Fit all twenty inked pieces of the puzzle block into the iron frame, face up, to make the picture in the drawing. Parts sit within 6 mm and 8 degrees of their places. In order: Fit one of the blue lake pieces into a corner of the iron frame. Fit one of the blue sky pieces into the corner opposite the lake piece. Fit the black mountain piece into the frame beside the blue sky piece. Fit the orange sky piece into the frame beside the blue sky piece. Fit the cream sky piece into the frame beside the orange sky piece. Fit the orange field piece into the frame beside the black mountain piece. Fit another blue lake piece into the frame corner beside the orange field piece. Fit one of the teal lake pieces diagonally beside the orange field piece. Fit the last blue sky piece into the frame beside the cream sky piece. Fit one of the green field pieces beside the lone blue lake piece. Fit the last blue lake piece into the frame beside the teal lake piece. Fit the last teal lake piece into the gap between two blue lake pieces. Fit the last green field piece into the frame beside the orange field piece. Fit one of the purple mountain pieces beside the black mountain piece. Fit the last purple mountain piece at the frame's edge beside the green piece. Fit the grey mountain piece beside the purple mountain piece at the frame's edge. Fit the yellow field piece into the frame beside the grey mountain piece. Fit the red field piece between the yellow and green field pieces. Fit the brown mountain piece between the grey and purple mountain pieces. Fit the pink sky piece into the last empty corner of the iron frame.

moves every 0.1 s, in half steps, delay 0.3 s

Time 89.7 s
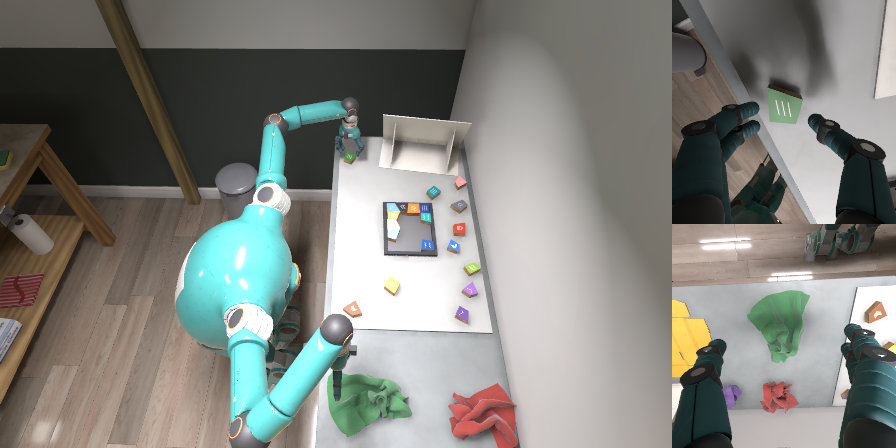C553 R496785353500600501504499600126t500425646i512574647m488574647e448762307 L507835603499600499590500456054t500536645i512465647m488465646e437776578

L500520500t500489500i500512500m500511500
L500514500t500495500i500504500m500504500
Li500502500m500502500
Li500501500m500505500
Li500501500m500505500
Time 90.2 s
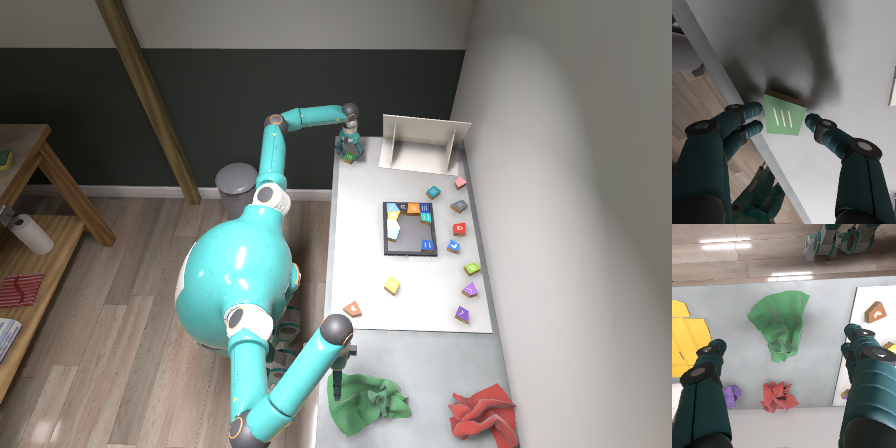C553 R496785353500600501504499600126t500425646i512574647m488574647e449762307 L507841603499600499590500456041t500529645i512471647m488472646e438777578

hold
Lt500494499i500504499
Lt500486497i500509498m500507498
Lt500480494i500515496m500512496
Lt500481494m500513496
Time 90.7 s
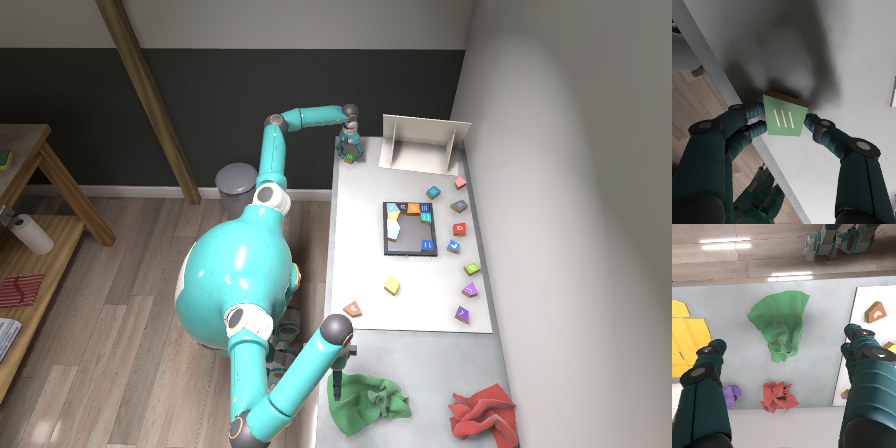C553 R496785353500600501504499600126t500425646i512574647m488574647e449762307 L507842603499600499590500456040t500530645i512472647m488474647e438777578

Lt500480494i500517496m500515496
Lt500481494
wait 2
L500486500
L501468498
L503450490501506498500
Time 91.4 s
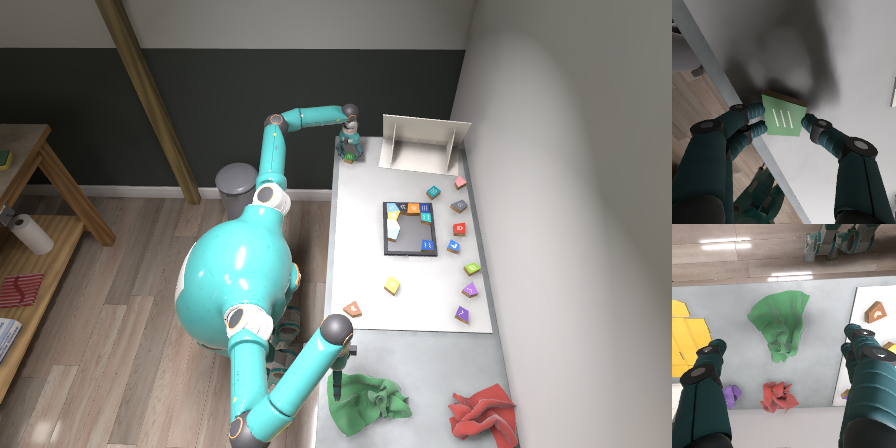C553 R497785353500600501504499600126t500425646i512574647m488574647e449762307 L507841603499600499590500456036t500527645i512473647m488475646e438777578

L506440472500512500500
L513448440500518500500
L520464413502522501500e504504501
L522484404500524500500
L522498404500524500500
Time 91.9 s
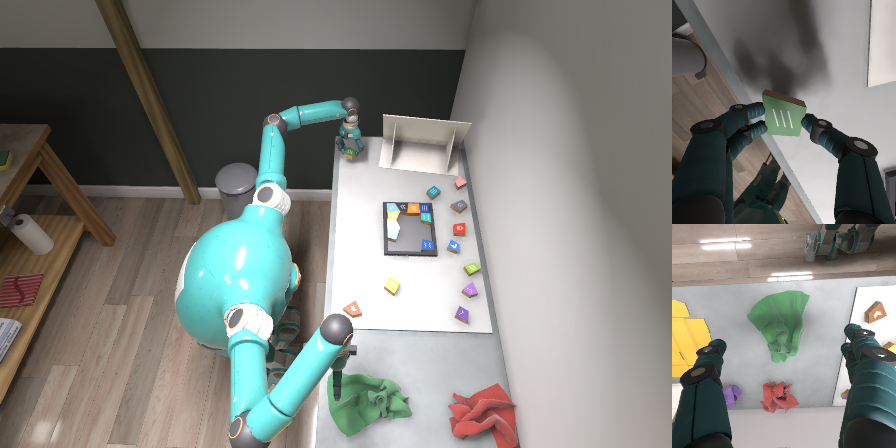C553 R496785353500600501504499600126t500425646i512574647m488574647e449762307 L509829596500600499586500449036t500527645i512473647m488475646e436776578

L518504416499520502500
L515504434497516500500
L511502456497510500500
L506500475500506500500
L503500490
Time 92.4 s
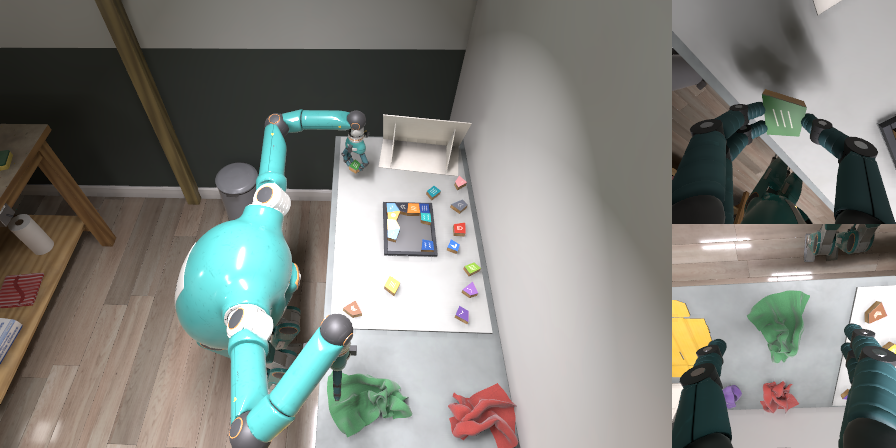C553 R497785353500600501504499600126t500425646i512574647m488574647e449762307 L514828571499600500573500432036t500527645i512473647m488475646e439775578

hold
L500500500
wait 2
B500501493
B499502481
B499504468
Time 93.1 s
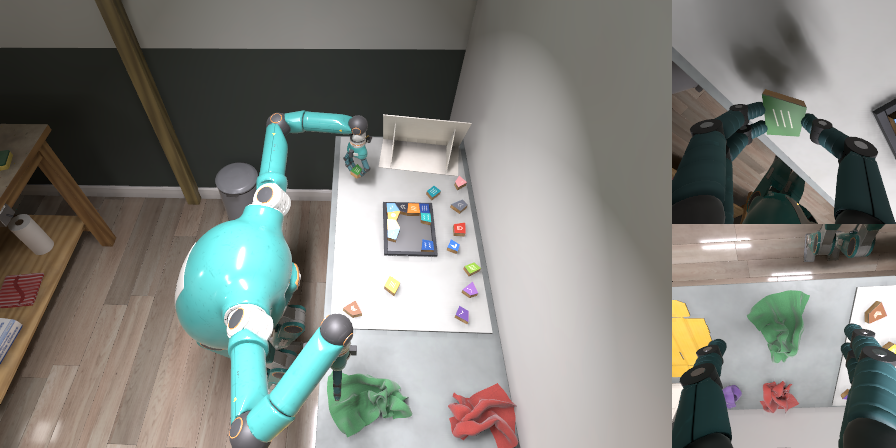C553 R496785353500600501504499600126t500425646i512574647m488574647e449762307 L514828569499600500572501431036t500527645i512473647m488475646e440775577

B498505457
B498506446
B498507437
B498507431
B498508427
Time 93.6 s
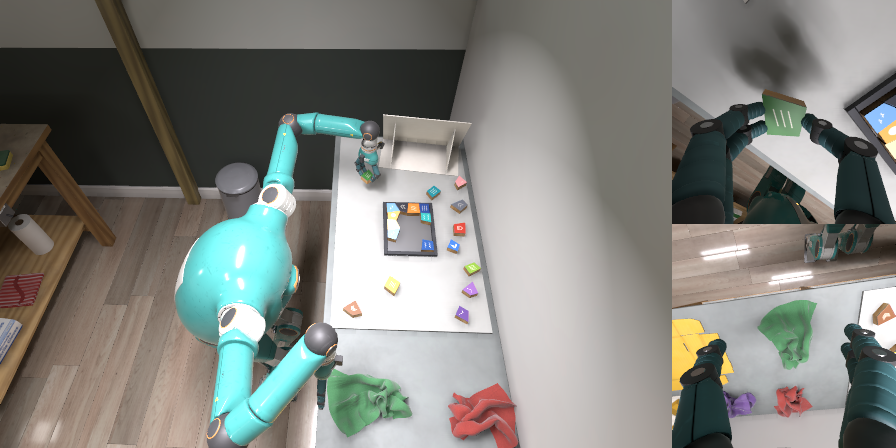C553 R484785345500600501517499599126t500425646i512574647m488574647e430762306 L530828557499600500562501422036t500527645i512473647m488475646e458775575

B498508426
B498508426
B498508429
B498507435
B498506443
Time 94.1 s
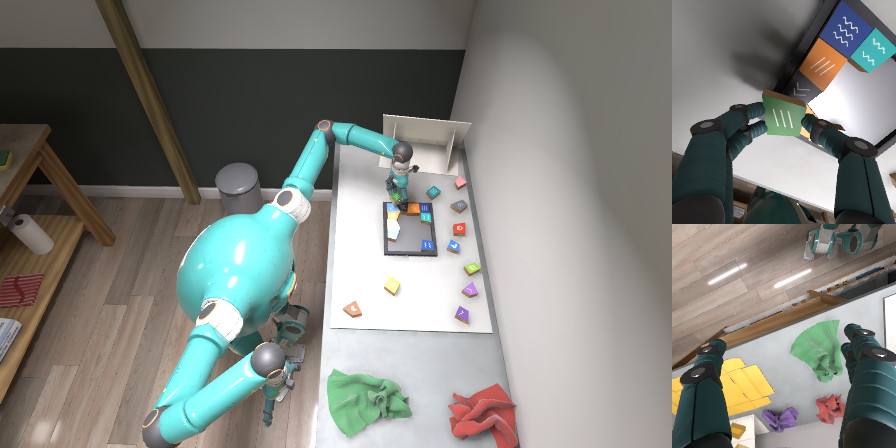C553 R454785335501600500543499590126t500425646i512574647m488574647e392762312 L556828526499600500539501408036t500527645i512473647m488475646e492775563

B498505452
B498504464
B499503477
B500501489
hold
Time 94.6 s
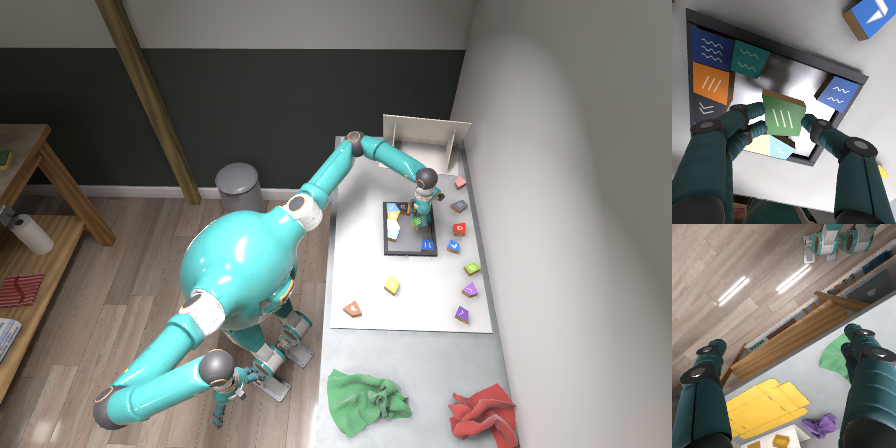C553 R431785332501600500560499580126t500425646i512574647m488574647e366762323 L570828499499600501519501402036t500527645i512473647m488475646e515775548

hold
hold
hold
hold
hold
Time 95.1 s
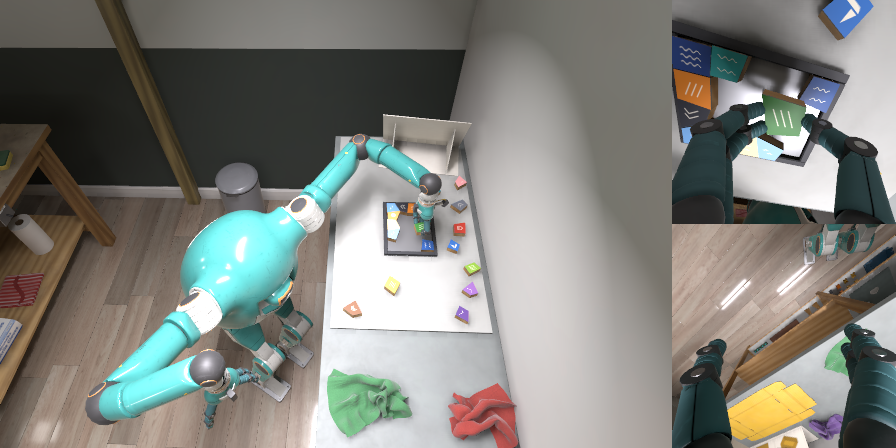C553 R429785332501600500562499579126t500425646i512574647m488574647e364762324 L571828497500600501517501402036t500527645i512473647m488475646e516775547

L495498486500504500500
L486496472500506500500
L480506457500510500500
L477520450500514500500
L483528462500512500500
L493524482499508502500
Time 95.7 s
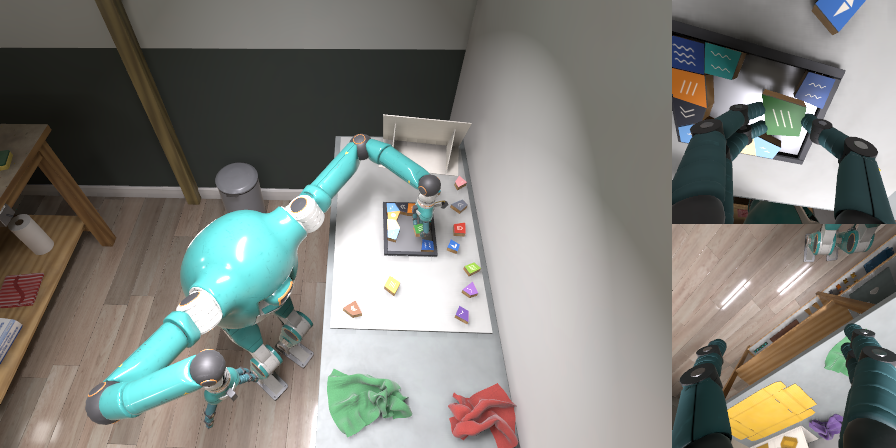C553 R429785332501600500562499579126t500425646i512574647m488574647e364762324 L569828493500600501514501401036t500527645i512473647m488475646e518774546

L498514496
hold
hold
L500500500
hold
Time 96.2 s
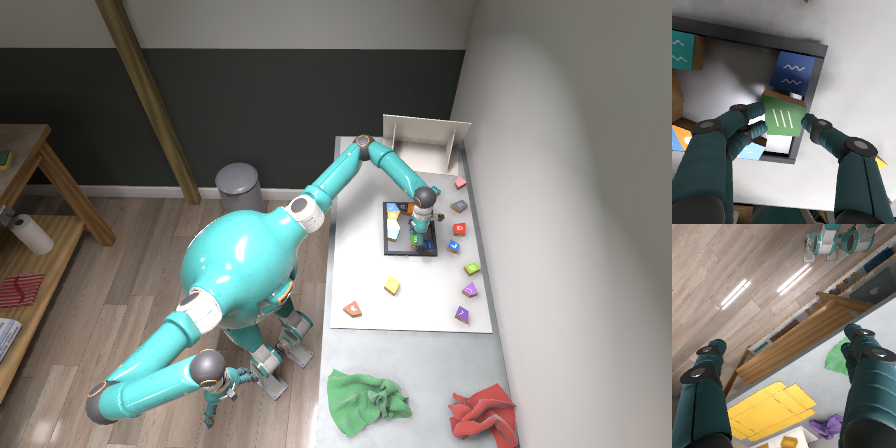C553 R429785332501600500562499579126t500425646i512574647m488574647e364762324 L566833486499600500506500400036t500527645i512473647m488475646e519773544

hold
L500508500
L500518500501500498500
L501522498
L501520498
L502518497
L504514495
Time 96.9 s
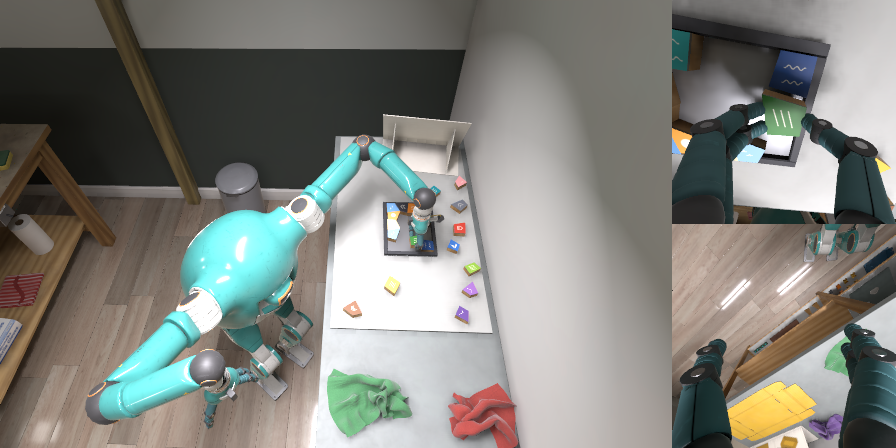C553 R429785332501600500562499579126t500425646i512574647m488574647e364762324 L566836486500600501506501400036t500527645i512473647m488475646e520773544

L502508497
Lt500486496i500513497m500512497
Lt500495499i500504499m500504499
L500500500t500501500i500499500m500499500
Lt500502500i500498500m500498500
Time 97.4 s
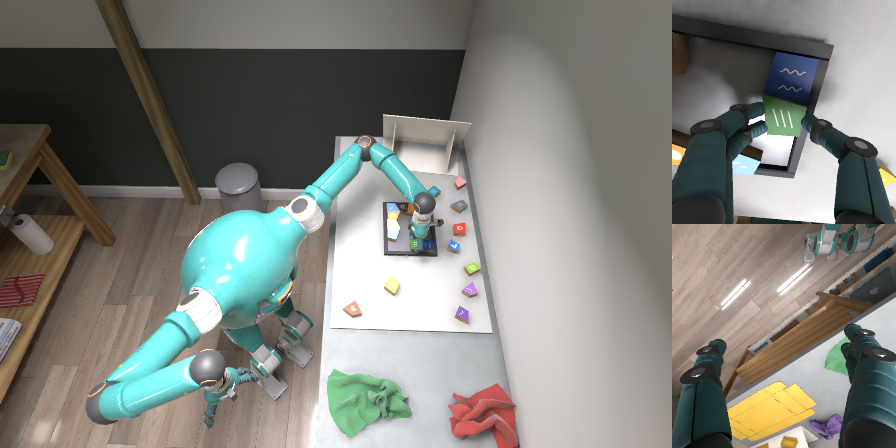C553 R429785332501600500562499579126t500425646i512574647m488574647e364762324 L567839485500600501506501400036t500527645i512473647m488475646e520773543

Lt500503500i500497500m500497500
Lt500503500i500496500m500496500
Lt500503500
Li500498500m500496500
hold
